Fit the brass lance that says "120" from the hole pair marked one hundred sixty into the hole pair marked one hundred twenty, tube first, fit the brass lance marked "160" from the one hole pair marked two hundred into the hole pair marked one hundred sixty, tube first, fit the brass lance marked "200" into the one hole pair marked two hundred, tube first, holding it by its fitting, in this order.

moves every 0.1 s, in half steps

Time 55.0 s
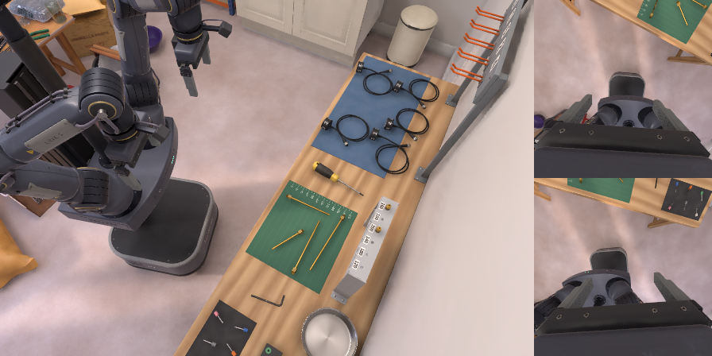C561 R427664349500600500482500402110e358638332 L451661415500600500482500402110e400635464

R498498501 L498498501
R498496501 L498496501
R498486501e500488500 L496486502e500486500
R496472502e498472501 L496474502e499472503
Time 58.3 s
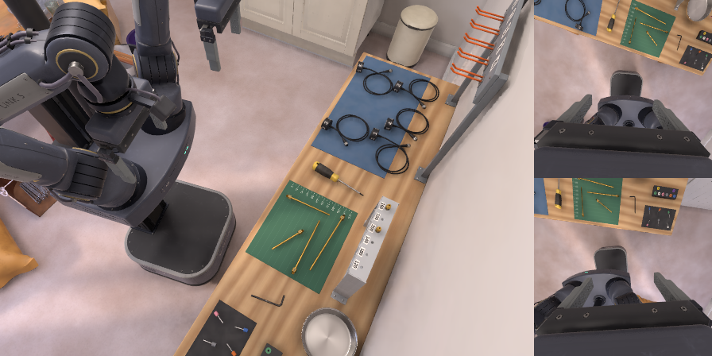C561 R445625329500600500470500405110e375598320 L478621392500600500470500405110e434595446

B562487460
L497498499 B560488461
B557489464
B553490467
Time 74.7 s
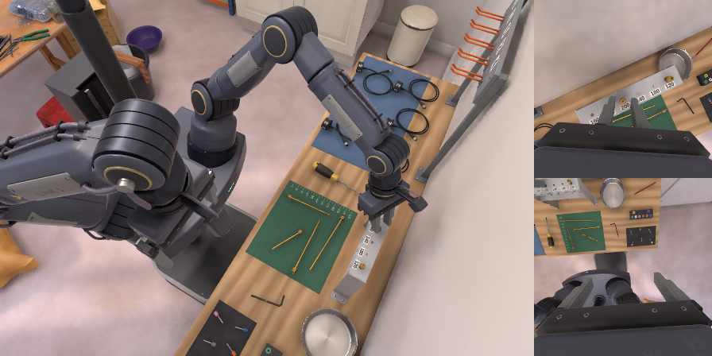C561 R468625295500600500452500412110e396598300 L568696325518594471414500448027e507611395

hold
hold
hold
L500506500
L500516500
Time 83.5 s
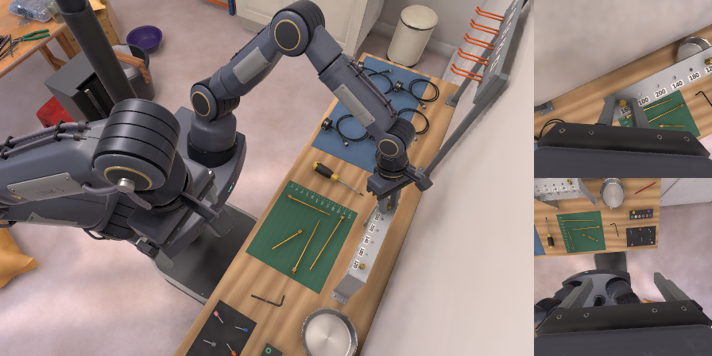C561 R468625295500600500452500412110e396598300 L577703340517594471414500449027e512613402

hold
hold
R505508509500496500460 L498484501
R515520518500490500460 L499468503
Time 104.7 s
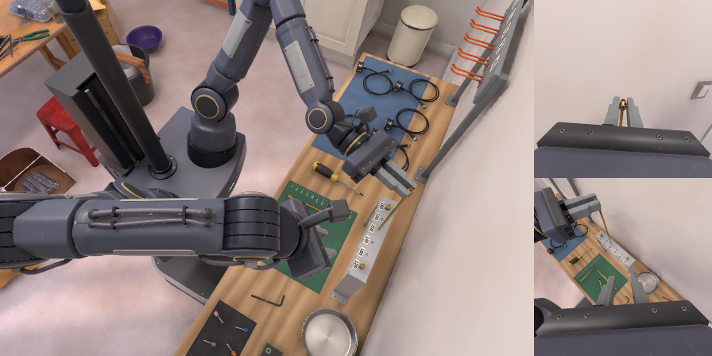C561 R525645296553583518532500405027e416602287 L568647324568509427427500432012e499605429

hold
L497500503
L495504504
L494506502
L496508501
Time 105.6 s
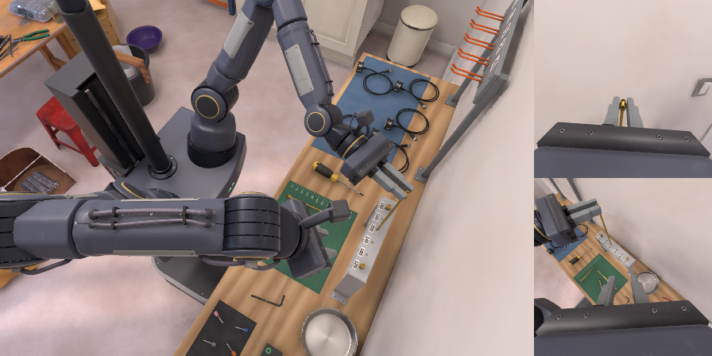C561 R525645296553583518532500405027e416603287 L568650324568509427427500432012e500606429

L498506501
hold
L498498501
hold
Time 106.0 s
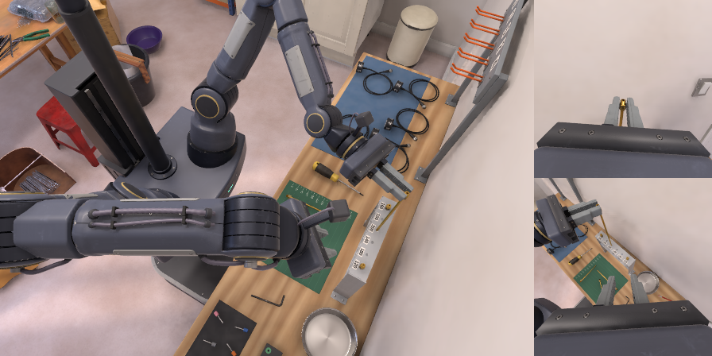C561 R525645296553583518532500405027e416603287 L568651324568509427427500432012e501606429

hold
hold
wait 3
L499496503
L498494501
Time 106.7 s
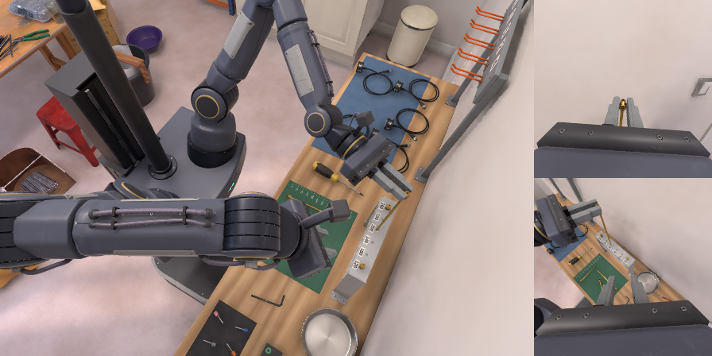C561 R525645296553583518532500405027e416603287 L568650324568509427427500432012e501606429

hold
L500500500
L500504500
L498506501
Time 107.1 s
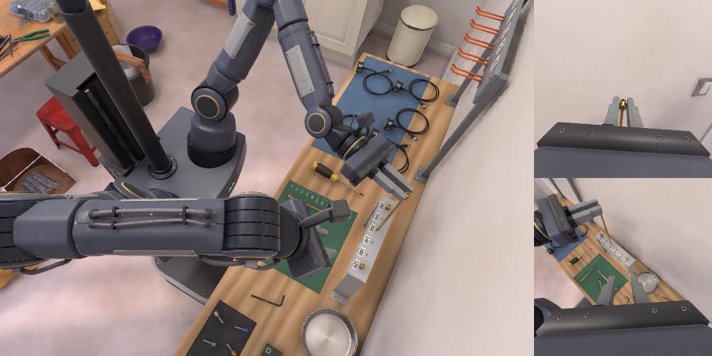C561 R525645296553583518532500405027e416603287 L568651324568509427427500432012e501606429

L496508501
L497506503
L499502503
hold
hold
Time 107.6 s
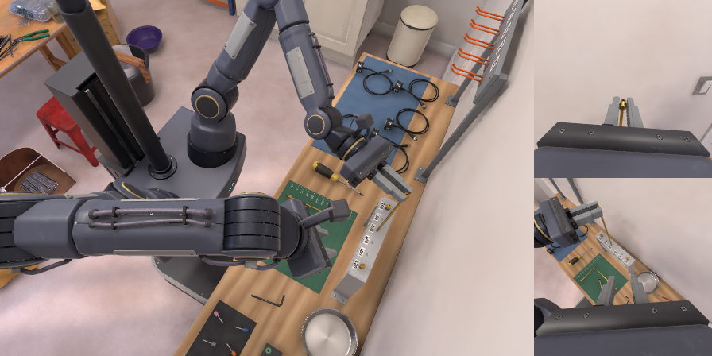C561 R525645296553583518532500405027e416602287 L568652324568509427427500432012e502606429

L498508501
L499520503
L499538503
L499552504498500501500
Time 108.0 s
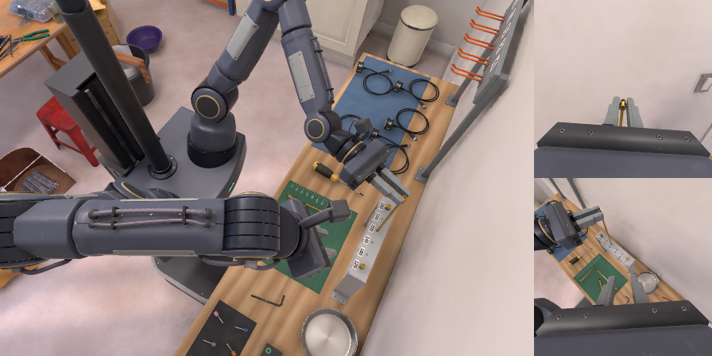C561 R525645296553583518532500405027e416603287 L568657324568509427427500432012e505608428

L499556504
L499554503
L496542501
L496526501
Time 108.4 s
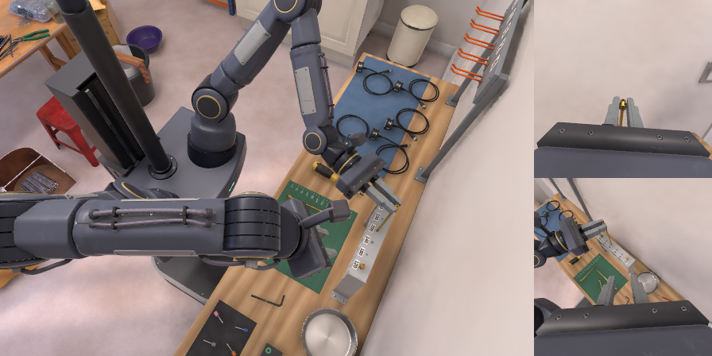C561 R525645296553583518532500405027e416602287 L568669324568509427427499432012e512613426

L498518501
L498514501
L498506501
hold
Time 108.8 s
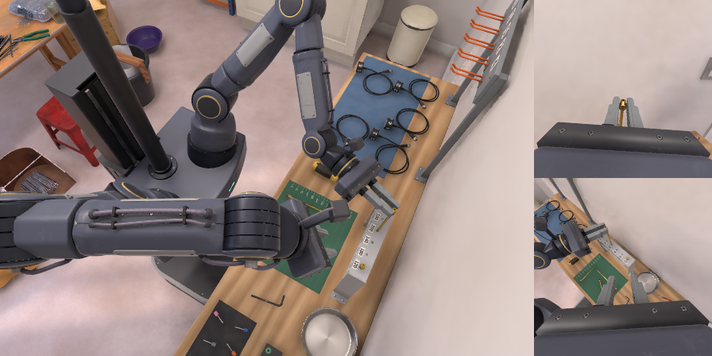C561 R525645296553583518532500405027e416602287 L568672324568509427427499432012e514615425

hold
L498512501
L499530503
L499552503
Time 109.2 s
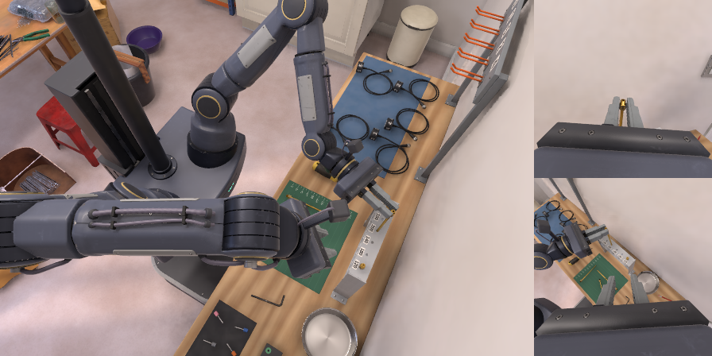C561 R525645296553583518532500405027e416602287 L568675324568509427427499432012e517617424

L499568503
L498582501e556564483
L498580501
L499568503
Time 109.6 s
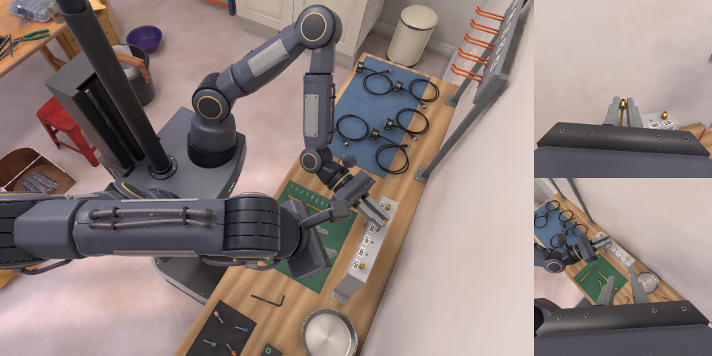C561 R525645296553583518532500405027e416603287 L568692324568509427427499432012e527629421

L499554503
L499534503
L499518503
L499506503
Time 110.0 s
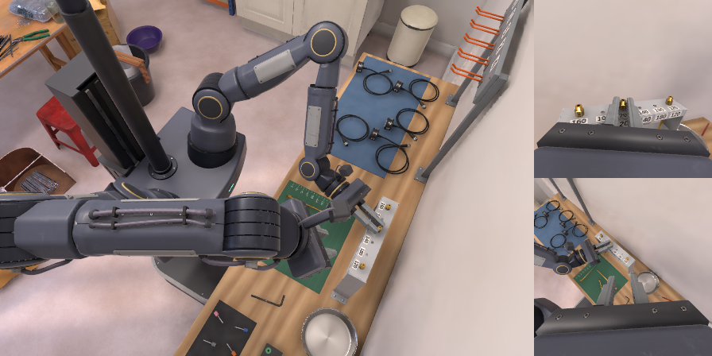C561 R525645296553583518532500405027e416603287 L568700324568509427427499432012e532636419

hold
hold
L501500502500500500518
hold
hold
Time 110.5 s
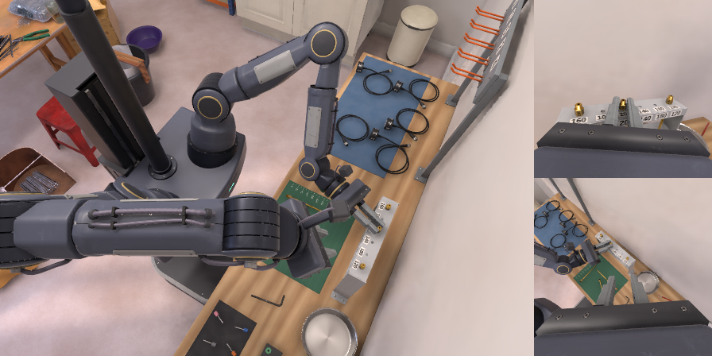C561 R525645296553583518532500405027e416603287 L568701325568509427427499432019e532636419

hold
L496498499
hold
L494494502
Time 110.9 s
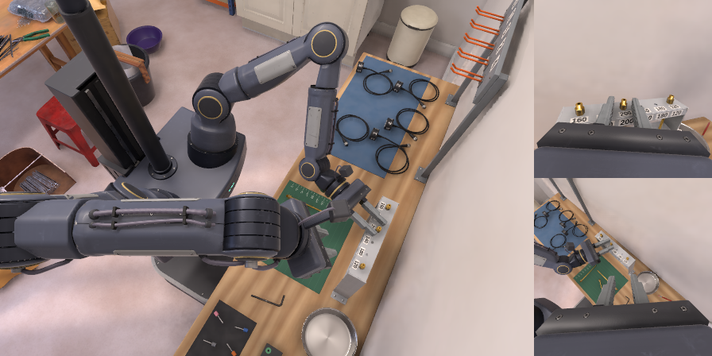C561 R525645296553583518532500405027e416603287 L568701325568509427427499432030e532636418

L492486507
L486474515
L478462522
L474460536
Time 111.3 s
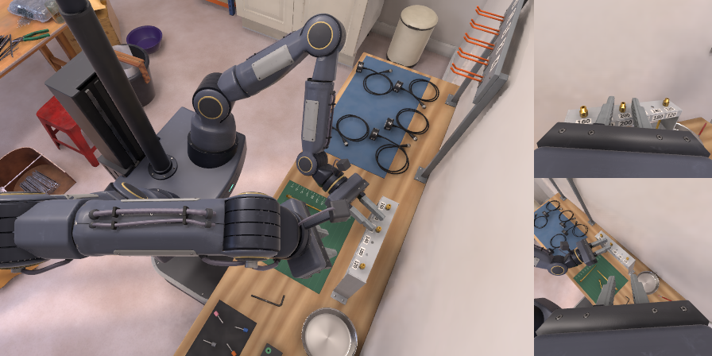C561 R525645296553583518532500405027e416603287 L566696327568509427427499432030e529631421

L471462552
L470468569
L472476581
L473482583
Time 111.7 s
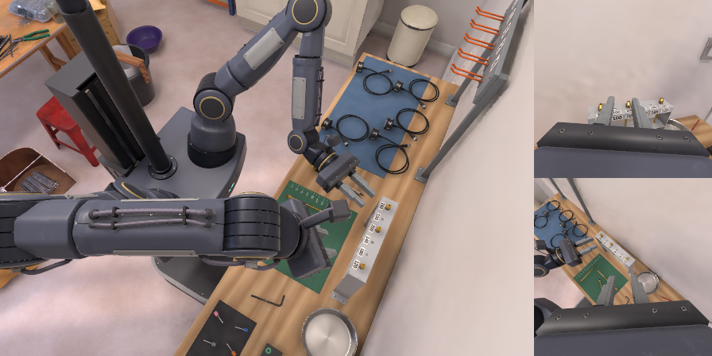C561 R525645296553583518532500405027e416603287 L560689342568509427427499432030e519621432

L476486573
L482490554
L489494535
L492496522
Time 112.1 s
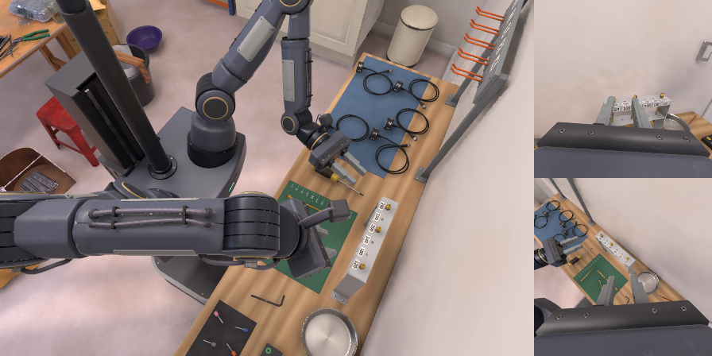C561 R525645296553583518532500405027e416603287 L556687354568509427427499432030e511616440

hold
hold
hold
hold
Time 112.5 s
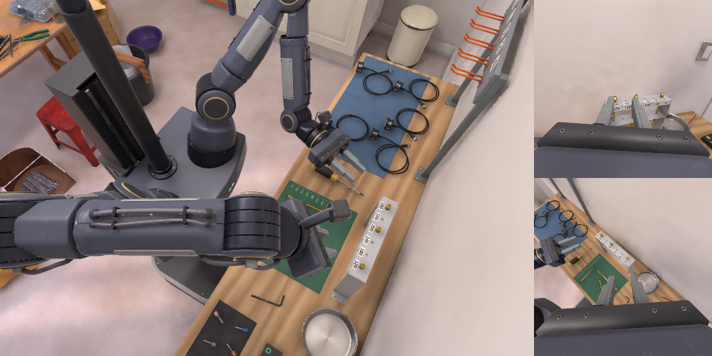C561 R525645296553583518532500405027e416603287 L556687355568509427427499432030e510616440

hold
hold
hold
hold
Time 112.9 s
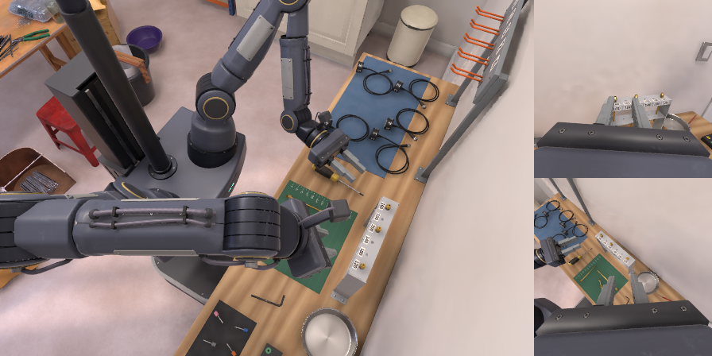C561 R525645296553583518532500405027e416603287 L556687355568509427427499432030e510616440

hold
hold
hold
hold
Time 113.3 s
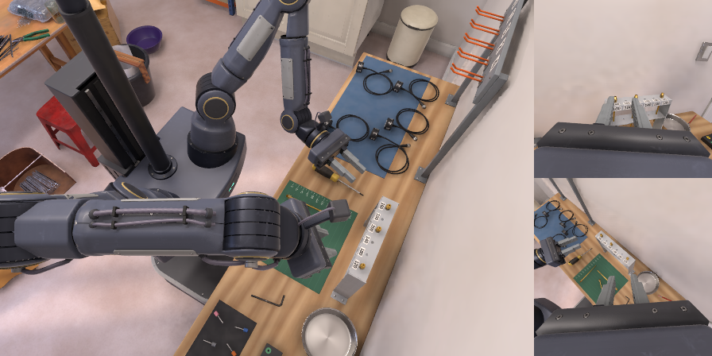C561 R525645296553583518532500405027e416603287 L556687355568509427427499432030e510616440

done
